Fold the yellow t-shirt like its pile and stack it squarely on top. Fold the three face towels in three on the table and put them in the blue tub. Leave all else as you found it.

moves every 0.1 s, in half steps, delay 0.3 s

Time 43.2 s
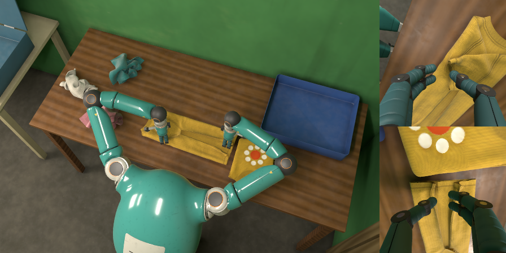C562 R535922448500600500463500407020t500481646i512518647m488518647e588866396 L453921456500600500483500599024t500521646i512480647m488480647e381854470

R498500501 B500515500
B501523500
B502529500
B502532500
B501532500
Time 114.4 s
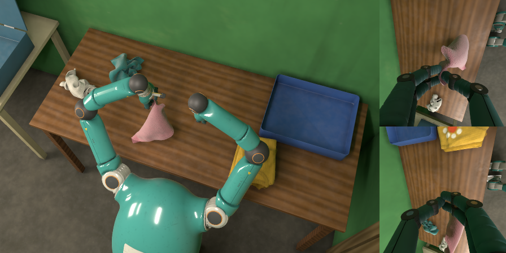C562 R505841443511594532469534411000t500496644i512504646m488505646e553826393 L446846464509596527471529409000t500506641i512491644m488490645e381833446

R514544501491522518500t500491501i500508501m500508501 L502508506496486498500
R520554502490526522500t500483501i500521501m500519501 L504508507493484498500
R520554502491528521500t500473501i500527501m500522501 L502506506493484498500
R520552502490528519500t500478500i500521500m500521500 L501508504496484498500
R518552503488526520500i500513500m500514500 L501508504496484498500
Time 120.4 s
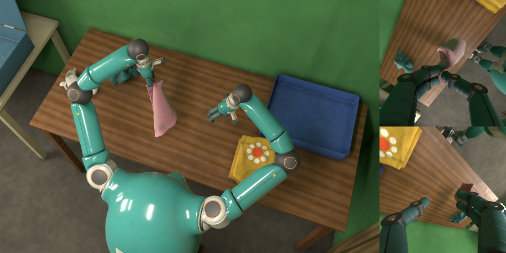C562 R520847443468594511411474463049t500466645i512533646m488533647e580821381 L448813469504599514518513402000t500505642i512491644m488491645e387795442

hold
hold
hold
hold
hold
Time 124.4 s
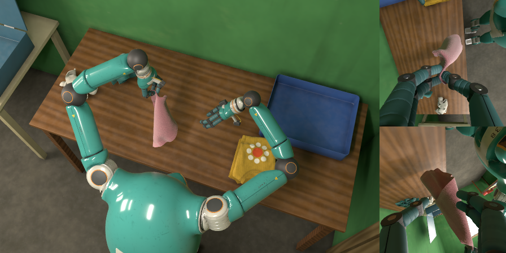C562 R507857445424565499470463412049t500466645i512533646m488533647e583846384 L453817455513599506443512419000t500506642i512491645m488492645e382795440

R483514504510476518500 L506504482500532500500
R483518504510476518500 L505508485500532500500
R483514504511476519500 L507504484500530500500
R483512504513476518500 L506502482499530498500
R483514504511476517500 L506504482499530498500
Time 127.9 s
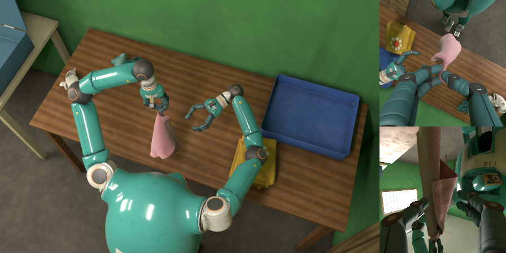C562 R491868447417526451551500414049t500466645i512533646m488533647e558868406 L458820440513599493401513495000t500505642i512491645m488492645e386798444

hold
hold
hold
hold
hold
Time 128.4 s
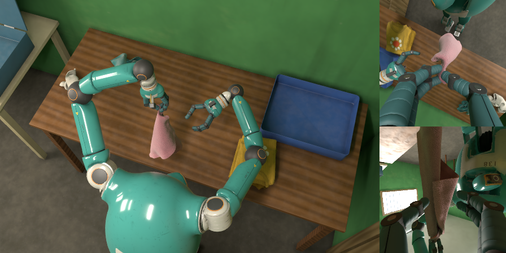C562 R491868447417526451551500414049t500466645i512533646m488533647e558868406 L458820440513599493401513495000t500505642i512491645m488492645e386798444

hold
hold
hold
hold
hold
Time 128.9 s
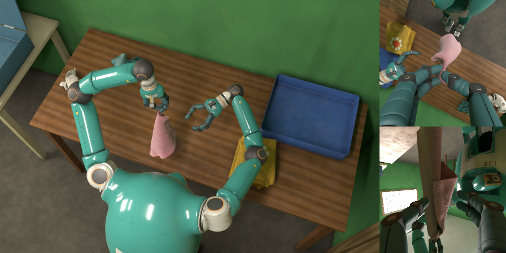C562 R491868447417526451551500414049t500466645i512533646m488533647e558868406 L458820440513599493401513495000t500505642i512491645m488492645e386798444

hold
hold
hold
hold
R488498502500494500500t500501500m500499500
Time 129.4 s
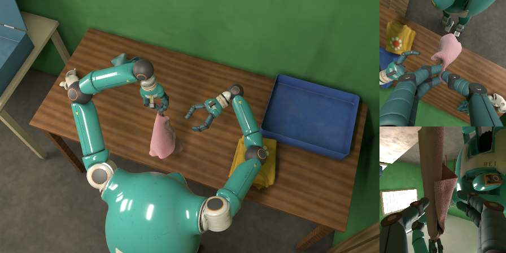C562 R491868447417526451551500414049t500466645i512533646m488533647e558868406 L458820440513599493401513495000t500505642i512491645m488492645e386798444

R479496503500488500500t500507499i500495500m500494499
R473496505500484500500t500503500i500497500m500496500
R473496505500484500500t500507499i500494499m500494499
R473496505500486500500t500514497i500488498m500488498
R474496504500486500500t500499500i500500501m500501500
R474496504502484499500t500495501i500503501
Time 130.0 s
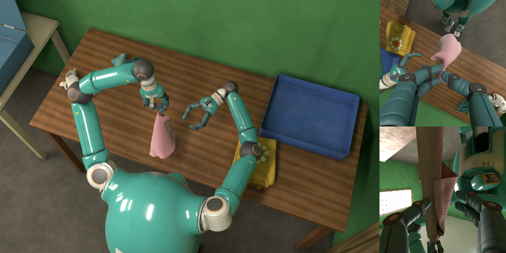C562 R487868448421526444558500419042t500470645i512530646m488529646e552866409 L457820440513599493401513495000t500505642i512491645m488492645e386798444

R476496502502486499500m500506501
R483498501500492500500
hold
hold
hold
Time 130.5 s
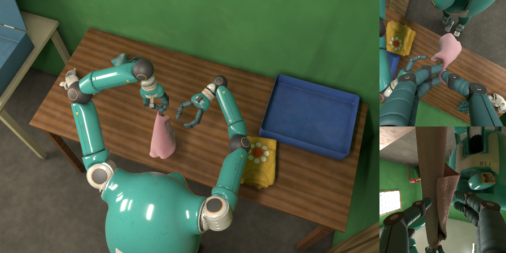C562 R480867449429526434568501427041t500470645i512528647m488528646e541862416 L457820440513599493401513495000t500505642i512491645m488492645e386798444

hold
hold
hold
hold
hold
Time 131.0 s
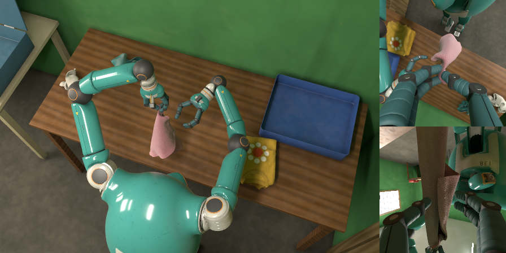C562 R480867449429526434568501427042t500470645i512529647m488528646e540862416 L458820440513599493401513495000t500505642i512491645m488492645e386798444

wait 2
R491502492498498501500t500498500i500502500m500503500e506502500
R483506483498496501500e512502498
R479508478498496501500
R479506478498498501500
R479510478497498503500
R480510480497496503500
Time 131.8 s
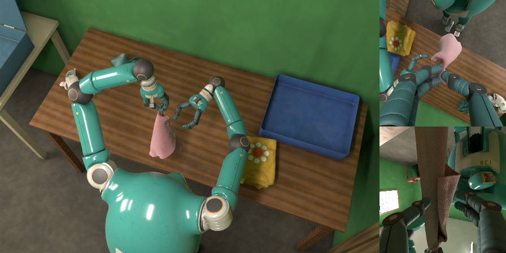C562 R478867447430525433569501428044t500469645i512530647m488530646e541862416 L458821440513599493401512495000t500505642i512491645m488492645e386799444

R479508481 L500500500
R480504483
R483504483
R484506482
R483506483
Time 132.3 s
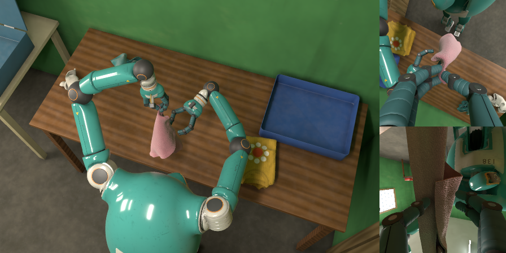C562 R472869441432523431571500430046t500468645i512531647m488531646e542866415 L458820440513599493401513495000t500505642i512491645m488492645e386799444

R483504483
R483504483
R486506483
R491504489
hold
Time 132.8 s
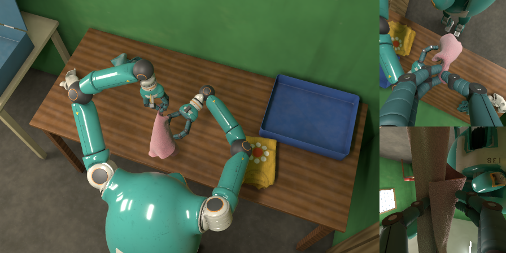C562 R468870437432523431571500430046t500468645i512531647m488531646e543869413 L458820440513599493401513495000t500505642i512491645m488492645e386799444

hold
hold
hold
hold
hold
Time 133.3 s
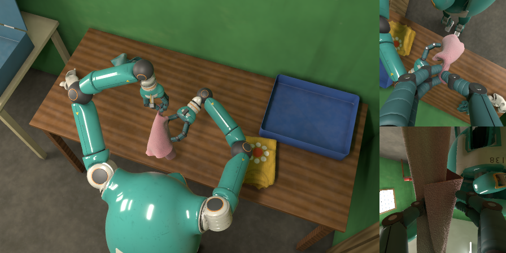C562 R465871434432523431571500430046t500468645i512531647m488531646e544870413 L458820440513599493401513495000t500505642i512491645m488492645e386799444

hold
hold
hold
hold
hold
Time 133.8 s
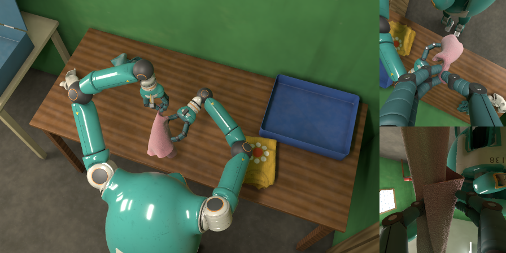C562 R465871435432523431571500430046t500468645i512531647m488531646e544870413 L458820440513599493401513495000t500505642i512491645m488492645e386799444

hold
hold
hold
hold
hold
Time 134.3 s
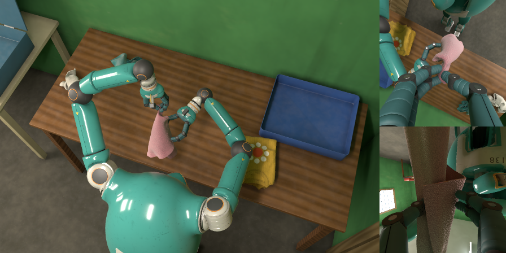C562 R465871435432523431571500430046t500468645i512531647m488531646e544870413 L458820440513599493401513495000t500505642i512491645m488492645e386799444

hold
hold
hold
hold
hold
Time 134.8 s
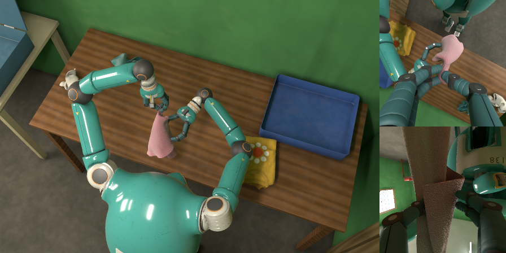C562 R465871435432523431571500430046t500468645i512531647m488531646e544870413 L458820440513599493401513495000t500505642i512491645m488492645e386799444

hold
hold
hold
hold
hold
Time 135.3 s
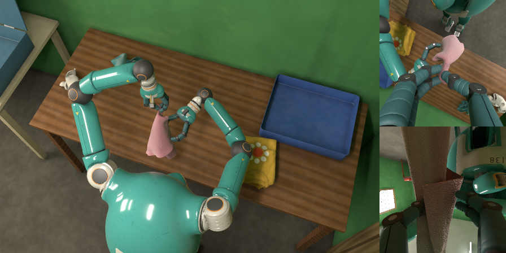C562 R465871435432523431571500430046t500468645i512531647m488531646e544870413 L458820440513599493401513495000t500505642i512491645m488492645e386799444

hold
hold
hold
hold
hold
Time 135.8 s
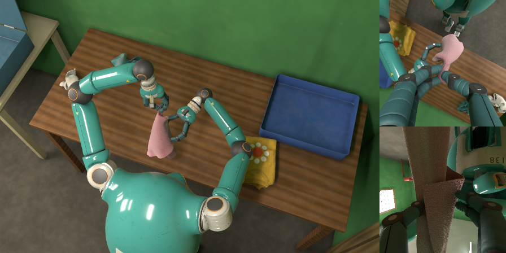C562 R465871435432523431571500430046t500468645i512531647m488531646e544870413 L458820440513599493401513495000t500505642i512491645m488492645e386799444

Rt500502500i500498500m500498500
R498500501t500505499i500496499m500496499
Rt500513497i500490498m500490498
Rt500518495i500485497m500486497
Rt500516495i500487497m500487497
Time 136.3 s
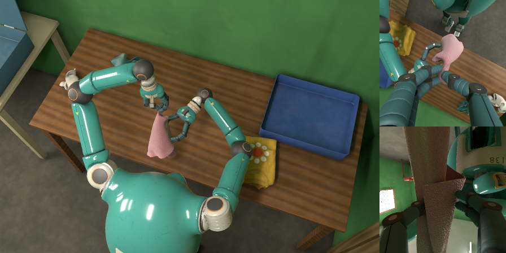C562 R465871435432523431571500430044t500469645i512530647m488531646e544870413 L458820440513599493401513495000t500505642i512491645m488492645e386799444

Rt500510497i500490498m500490498
R498500501t500503501i500496500m500496500
Rt500498502i500500501m500500501
R498500501t500493503i500505502m500505502
Rt500492504i500506503m500505503
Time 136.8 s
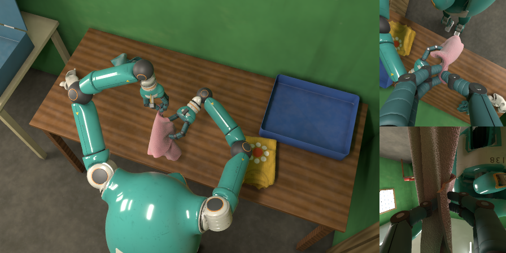C562 R465871435432523431571500430010t500488640i512514643m488515643e543870413 L458820440513599493401513495000t500505642i512491645m488492645e386799444

R498500501t500493503m500505502
Rt500498502i500501501m500501501
R498500501t500504499i500496499m500497499
Rt500512496i500491497m500491498
Rt500516494i500487496m500488496
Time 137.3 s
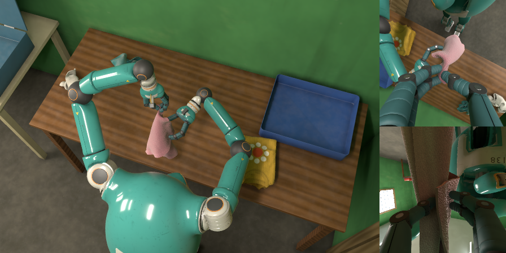C562 R465871435432523431571500430023t500480645i512520647m488520646e543870413 L458820440513599493401513495000t500505642i512491645m488492645e386799444

Rt500513495m500489497
R500500503t500510496i500491497m500490497
Ri500492498
R498500501t500511496i500490497m500490497
Rt500513494i500489496m500489496
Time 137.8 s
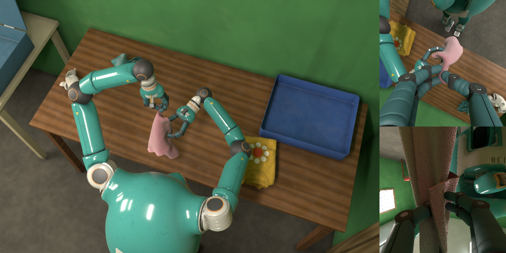C562 R465871435432523431571500430002t500492641i512510644m488511644e543870413 L458820440513599493401513495000t500505642i512491645m488492645e386799444

R498500501t500515493i500487495m500487495
R498500501t500516492i500486494m500486494
hold
Rm500486494
Rm500485494
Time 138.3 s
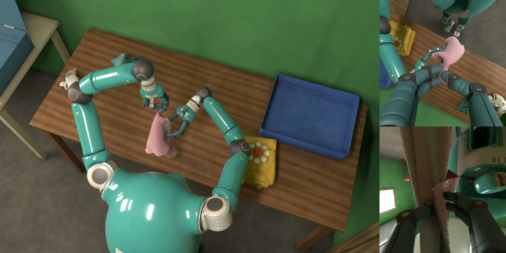C562 R464871436432523431571500430000t500492642i512508644m488510645e542870414 L458820440513599493401513495000t500505642i512491645m488492645e386799444

Rt500516492i500486494
hold
Rt500517491m500485493
Ri500485493
hold
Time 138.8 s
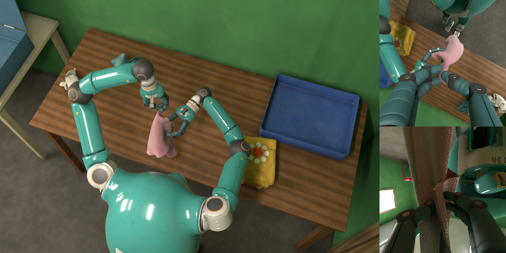C562 R464871436432523431571500430000t500493643i512508645m488509645e542870414 L458820440513599493401513495000t500505642i512491645m488492645e386799444

Rt500517491
hold
hold
R517492504506508492500m500484493 L500500500501494502500
R531484508511516485500 L498502501501486502500
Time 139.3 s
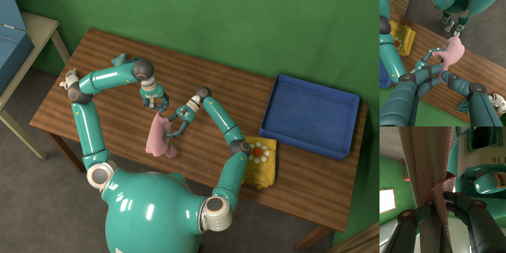C562 R464871436432523431571500430000t500493643i512508645m488510645e542870414 L458820440513599493401513495000t500505642i512491645m488492645e386799444

R539478509513520481500 L500502500503484503500
R539480509514518480500t500516491 L498502501501484504500e499490493
R537480510514518480500 L498502501500482503500
R536480509513518481500 L497502503500482503500
R536482509513518481500i500486494 L498504504501484502500
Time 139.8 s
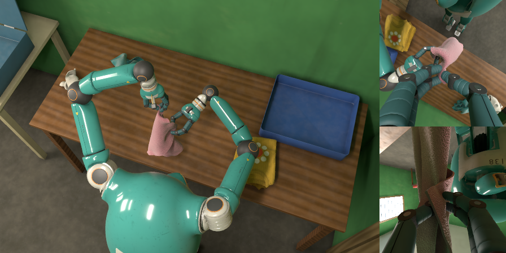C562 R471868438428536441563499422000t500494642i512507644m488508645e550866411 L457821440512599495402511486000t500505642i512491645m488492645e386798444

R539480509514518483500 L500502503501484502500
R539482509514518483500 L498502501500482503500
R536480506513518481500t500517491 L498502501501482504500
R530474498510520478500 L498502501501482504500
R528470489508524475500i500486493m500485493 L496504501501478504500
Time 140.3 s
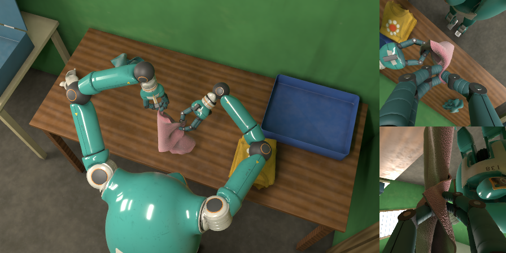C562 R481864441427555459549499413000t500494642i512506645m488508645e561856406 L457821441510599497405509470000t500505642i512491645m488492645e385797442

R525466484505524475500 L496504501500476506500t500483491
R524466482506522476500 L496504501500476506500
R524466482506522476500 L497504503501478504500e498490491
R525466484505524475500 L497506503501478504500m500517492
R525466484505522475500 L496504501498476504500
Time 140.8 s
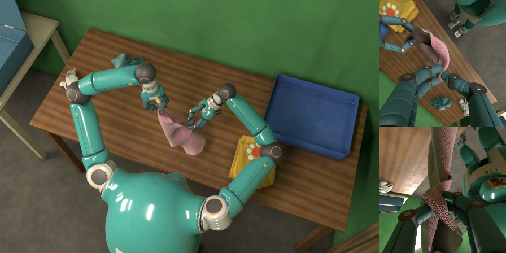C562 R489856439435572478530498405000t500494643i512506645m488508645e570844400 L456822441506600499412505452000t500505642i512491645m488492645e386795442

R525466484505522475500 L497504503498476504500
R525468484505522475500 L495504504501476504500t500483490
R523468483505522475500t500517490i500485493 L497504503501478504500
R517466483503522476500 L496504501500478503500
R510466484499520477500 L497502500498476501500
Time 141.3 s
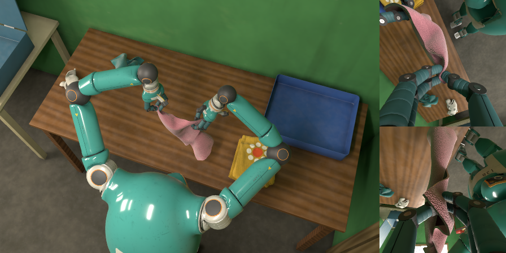C562 R496847435450587495509499400000t500494643i512506645m488507645e574830393 L455824442502600499425501434000t500505643i512491645m488491646e386794440

R507468484496518477500 L498502501500476500500
R505466485496518477500 L498502501500476500500
R505466485496518477500 L497502503500478500500e492492491
R507468484496518477500 L498502501500478500500
R507468484496518477500e472446492 L497502500500476500500
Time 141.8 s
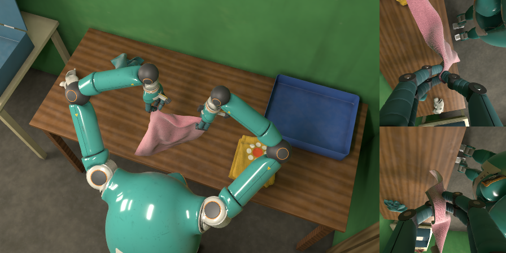C562 R500839431470595502490499401000t500494643i512506645m488507645e572817390 L454825442501600500441500420000t500505643i512492645m488491646e386793440

R505468485495518475500e470438483 L497502500500476500500e496496495
R505466485496518477500e469440482 L497500500500476500500
R505470485497518479500e469448485 L498504501500478500500
R504480489498512486500e480464486
L500500500500496500500
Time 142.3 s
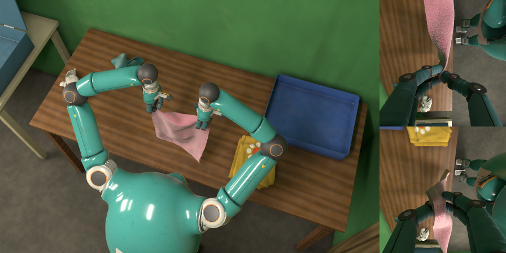C562 R503830427492600501473499404000t500494643i512506645m488507645e565803388 L454825443501600499459500409000t500505643i512492645m488491646e384791438

hold
R501500502
hold
R499504496 L498504494
R493520480e511498485 L490520479
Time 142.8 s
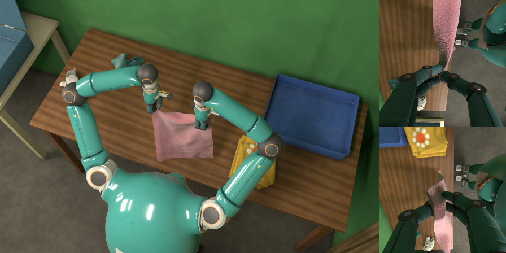C562 R504827425500600500466501406000t500494643i512506645m488507645e560796386 L453825443501600499467500406000t500505643i512492645m488491646e384791437

R490534467e515492474 L484532469
R489538459e515492474 L480538462
R488536458e517502483 L482536460
R489540459e515504487 L482538460
R491542465e515510493 L486540468
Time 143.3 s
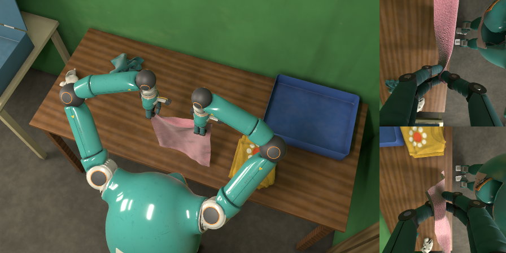C562 R502832420500600501466501406000t500494643i512506645m488507645e562795383 L451830438501600499467500406000t500505643i512492645m488491646e381792437

R496536480e510508497 L492536481500500500500
R500538494 L496538495
R501534502 L500534500
R502538509 L502538509
R510528531 L510530531
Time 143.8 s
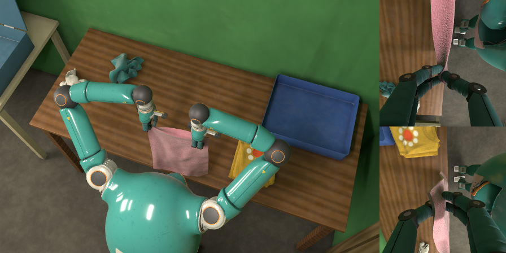C562 R500842412500600501466501406000t500494643i512506645m488507645e566797380 L448840430501600500467500406000t500505643i512492645m488491646e375794436

R517524551 L517526551
R522522563 L522524560
R522526563 L522526563
R522534563 L523536564e521516519
R523544564e499524524 L523546564
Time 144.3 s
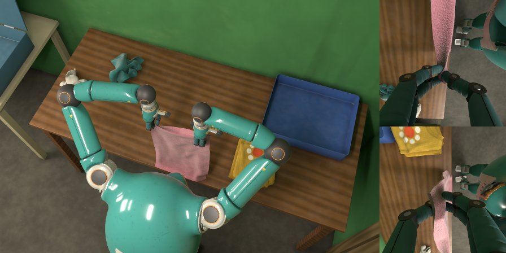C562 R503850419500600500466500406000t500494643i512506645m488507645e567801383 L450849437500600499467500406000t500505643i512492645m488491646e376798440

R524548566 L523550564
R523548567 L523550564
R522556566 L523558564
R522560566 L523562564
R523562567501500502500 L523564564
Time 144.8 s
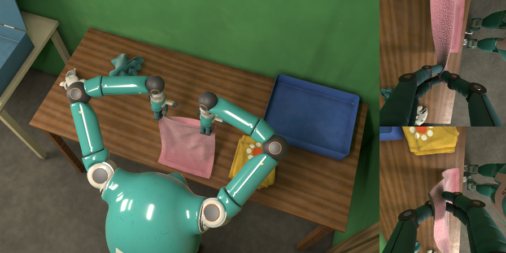C562 R509861437500600500466500406000t500494643i512506645m488507645e567808390 L456860455500600499467499406000t500505643i512492645m488491646e383803446

R523562564 L525562563e531532521
R521558558504500499500e492542525 L521560558504500499500e527526516
R517554551506500498500e493538522 L518556553506500498500e522524513
R516554550507500499500 L517556548506500498500
R517554551509500498500 L517554548507500496500
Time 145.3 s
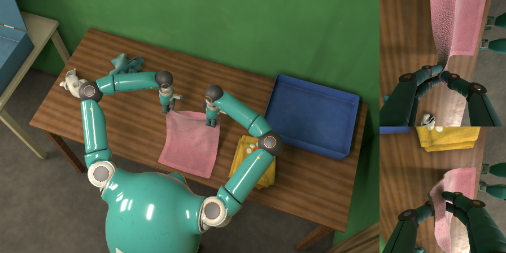C562 R516879456500600501466501406000t500494643i512506645m488507645e564820399 L463878474500600500467500406000t500505643i512492645m488491646e392814454

R517552551507500496500 L519552550507500496500
R517552551506500498500 L517554548506500498500
R515550548507500499500 L518552545506500498500
R515550545507502499500 L516550544507500496500
R515548542507502496500 L517548541507500496500
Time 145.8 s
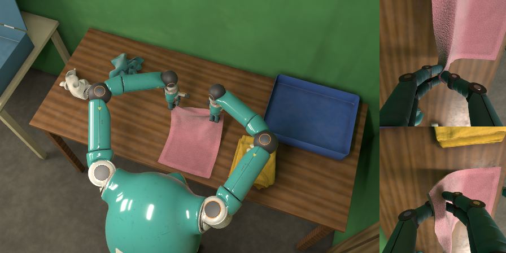C562 R520892468502600506467506406000t500494643i512506645m488507645e562828403 L468891486502600505467506406000t500505643i512492645m488491646e397821457

R515550542507500496500 L515550542506500498500
R516550544 L515550542506500498500
R516550544507500499500 L515552542509500498500
R515552545509500498500 L516554544509500498500
R515556548510500497500 L518556545510500497500
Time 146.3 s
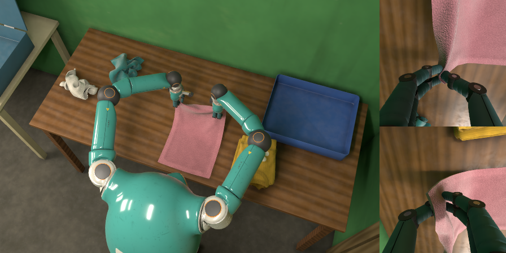C562 R524906480504599511467512407000t500494643i512506645m488507645e558836408 L472905498504599510467511406000t500505643i512492645m488491646e404830459

R516558550510500497500 L519558547509500495500
R515550542509500498500 L515550542507500496500
R509528523506500498500 L509528523506500498500
R504506507 L502508506
hold
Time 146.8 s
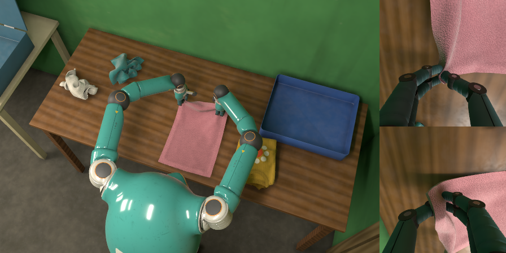C562 R529921492506598518467519408000t500494643i512506645m488507645e551846413 L476920510507598517467519407000t500505643i512492645m488491646e412841460

hold
hold
hold
R497492487504500499500 L498490488504500499500
R494482474510500497500 L495480475510500497500e470464502
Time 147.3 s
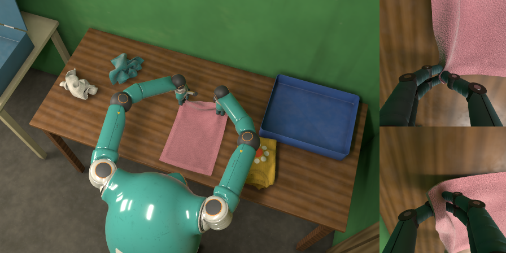C562 R529923494507598520467521408000t500494643i512506645m488507645e549849414 L477922512508598519467521408000t500505643i512492645m488491646e414844460

R494478468512500495500 L491476468512498495500
R493480467512500495500 L490480467512498495500
R491482468510502497500 L490482469512500495500
R491480468510502497500 L493480470512500495500
R490488464515500495500 L487488464513500497500
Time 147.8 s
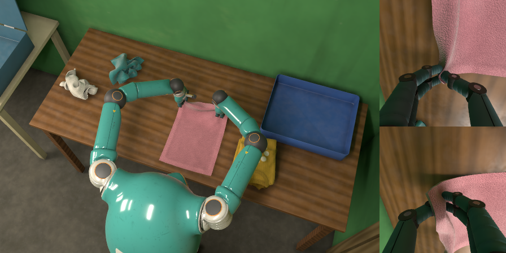C562 R528919489510596527468529410000t500494643i512506645m488507645e555845411 L476918507510596526469528409000t500505642i512492645m488491646e409838460

R488496458516500494500e527478479 L485496458515500495500
R485502455516500494500 L484500456518500493500
R485504455516500494500 L484504456518500493500
R485512458516500494500 L485510458516500494500
R486524459516500494500 L486524459515500495500
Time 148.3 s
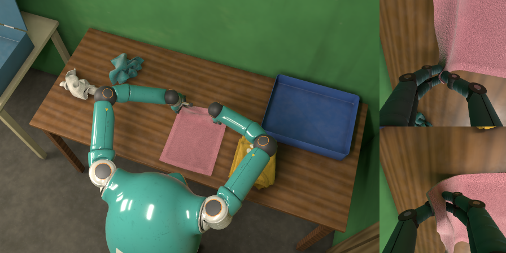C562 R525916478515590540469543415000t500494643i512506645m488507645e565838404 L472915496514590540470543415000t500505642i512492645m488491646e399831460

R486530462516500494500 L485530460515500495500e493516501
R487532464513500494500 L486530462515500495500e494520502
R489532472512500495500 L491530468512500495500e498524504
R493536480509500498500 L492534475509500495500
R495534485509500498500 L494530481507500496500
